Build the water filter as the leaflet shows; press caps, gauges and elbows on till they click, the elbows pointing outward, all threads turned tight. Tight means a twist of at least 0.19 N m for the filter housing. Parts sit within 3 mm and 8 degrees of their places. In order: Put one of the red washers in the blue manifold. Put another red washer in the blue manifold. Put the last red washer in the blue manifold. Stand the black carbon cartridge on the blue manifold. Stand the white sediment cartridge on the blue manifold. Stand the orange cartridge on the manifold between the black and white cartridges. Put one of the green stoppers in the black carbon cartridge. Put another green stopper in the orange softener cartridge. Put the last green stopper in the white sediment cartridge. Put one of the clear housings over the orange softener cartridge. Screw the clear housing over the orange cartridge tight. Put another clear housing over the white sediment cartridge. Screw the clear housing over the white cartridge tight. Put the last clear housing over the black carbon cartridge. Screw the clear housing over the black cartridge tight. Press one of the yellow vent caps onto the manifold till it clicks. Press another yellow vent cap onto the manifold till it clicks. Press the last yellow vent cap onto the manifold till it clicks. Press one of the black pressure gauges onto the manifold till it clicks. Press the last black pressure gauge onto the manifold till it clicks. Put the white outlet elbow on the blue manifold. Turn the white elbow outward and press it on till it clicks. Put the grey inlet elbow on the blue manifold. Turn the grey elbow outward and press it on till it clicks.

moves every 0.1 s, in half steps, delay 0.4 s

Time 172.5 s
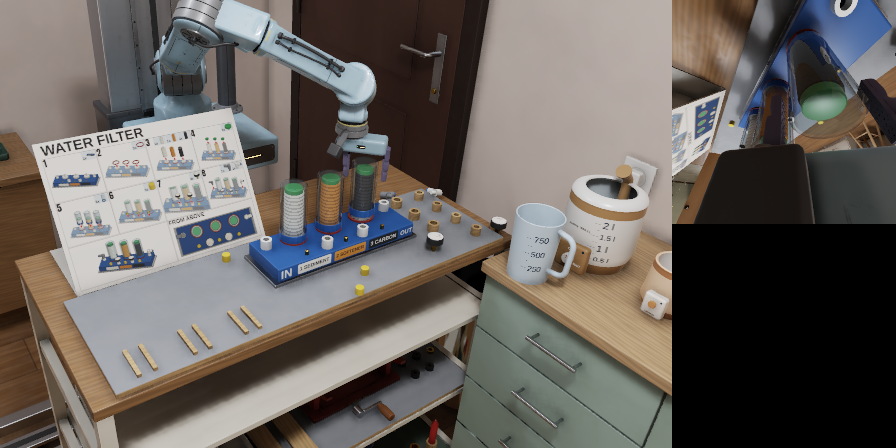C530 R512655571499600502600502496072e438570563

hold
hold
hold
hold
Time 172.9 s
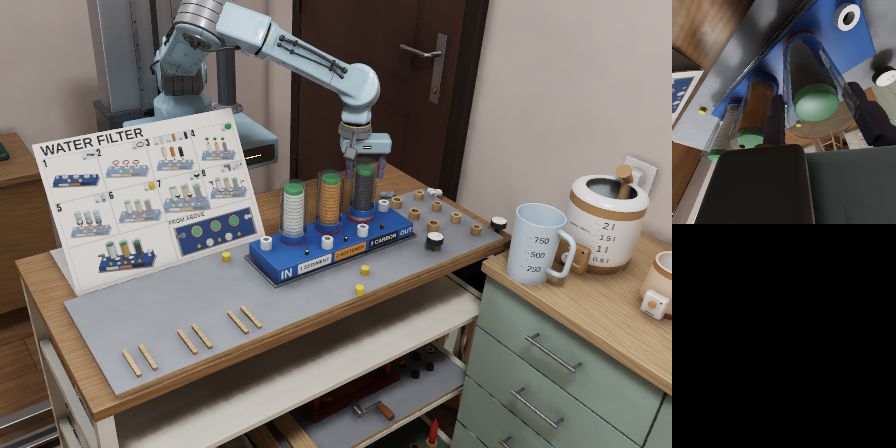C530 R513655569499600501599501510058e439571563

R499502503500516500500
R499502510500542500500
R501502516498568501500e514474524
R505502521498586501500e532450551
R511502524499598503500e548434574
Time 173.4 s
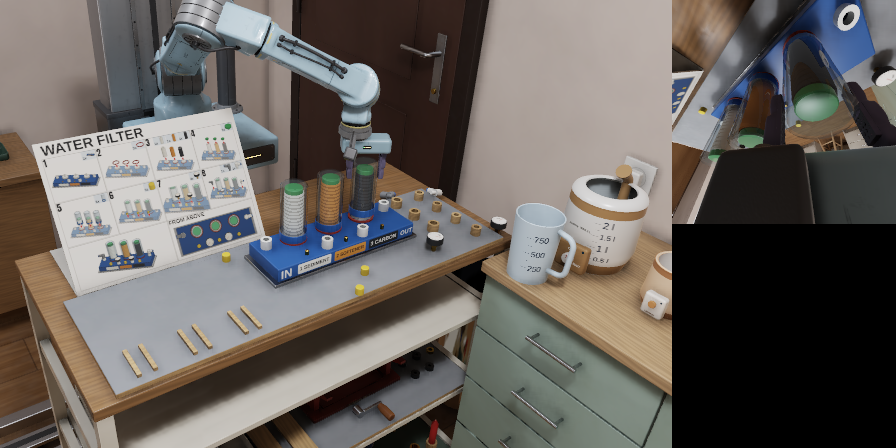C530 R513655570499600501600501506057e439571563

R517502522499606503500e559434591
R522502519498610504500e561452587
R528502513498608504500e552476564
R531500506501606504500
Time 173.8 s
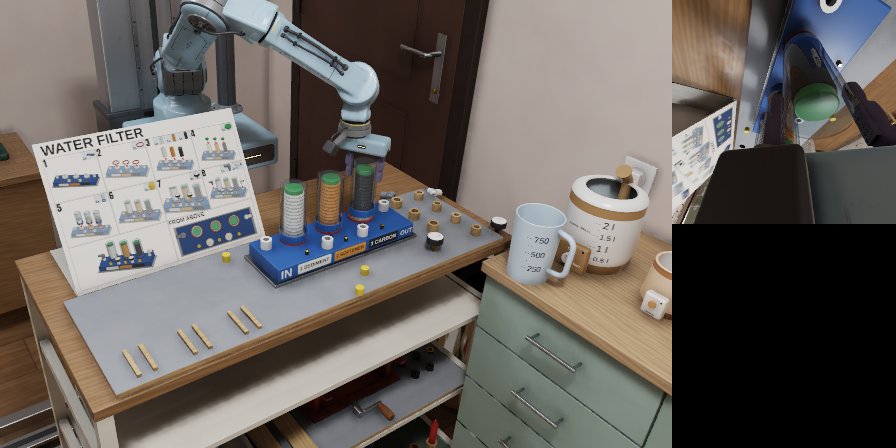C530 R513655574500600502585501447057e444561572

R532502500501606504500
R533502495501608504500
R534502489499610503500
R531500482501610502500
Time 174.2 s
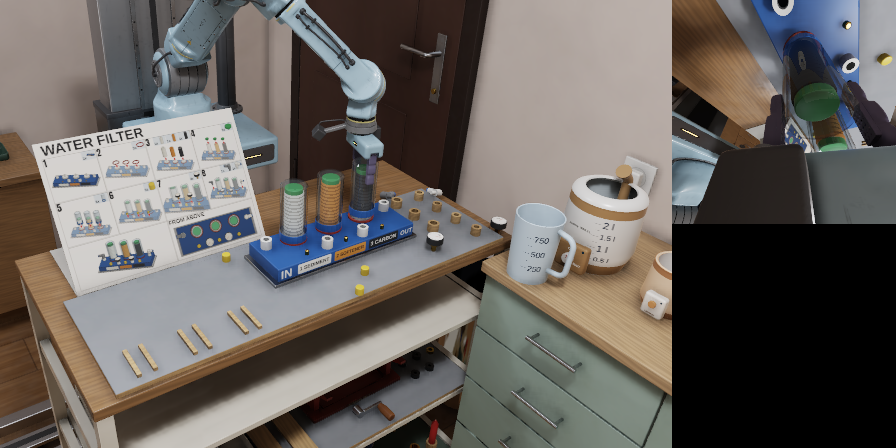C530 R518655578500600501519501402057e454554587

R528500477501608502500
R523502470501606502500
R518502466499608503500
R511502463499608503500e521512510
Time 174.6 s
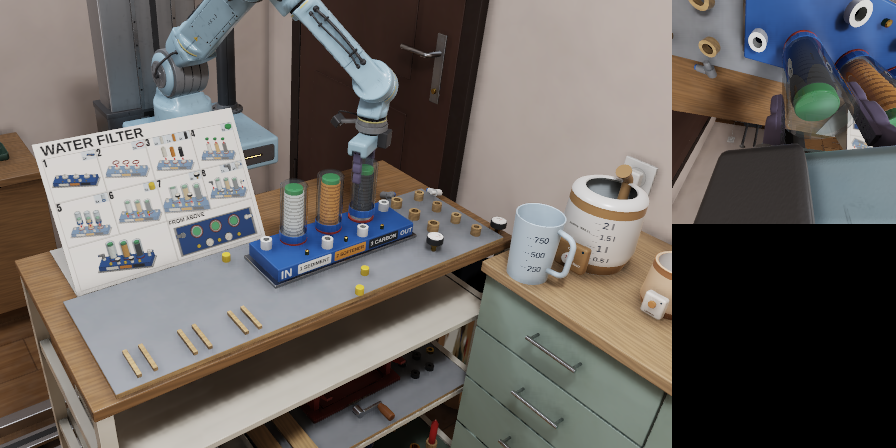C530 R523655577499600501439500421057e462554594

R504502463499608503500
R497502463499608503500
R491502465499608503500
R485502467499610503500
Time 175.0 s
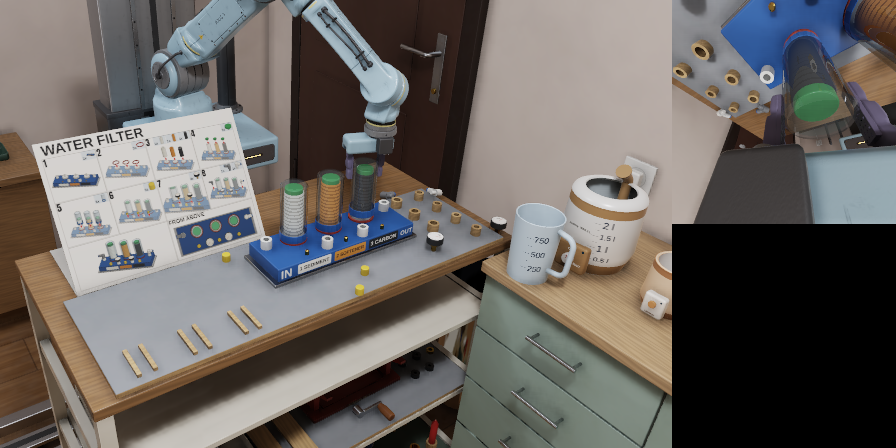C530 R527655572499600502400499491057e467556598

R478502471501608504500
R474502476501608504500
R469502482501610504500
R471502488501602504500e510496522
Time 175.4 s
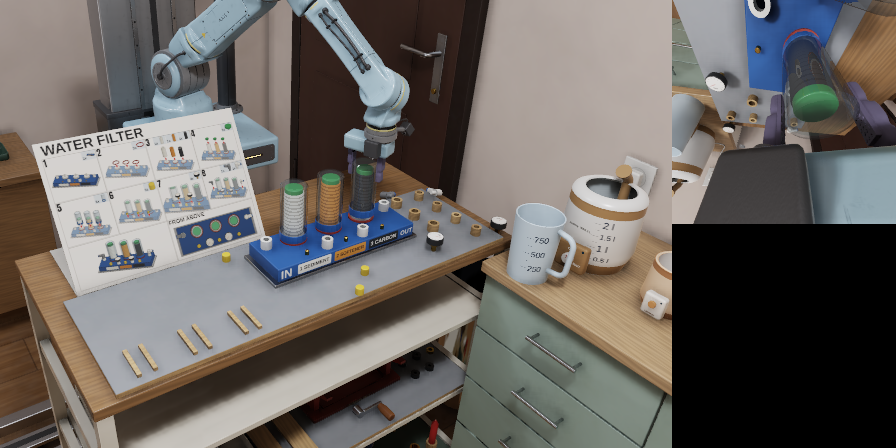C530 R526655566500600501427499569057e470556602

R475502495501580504500e507498517
R482502498501556504500
R487502499502528503500
hold
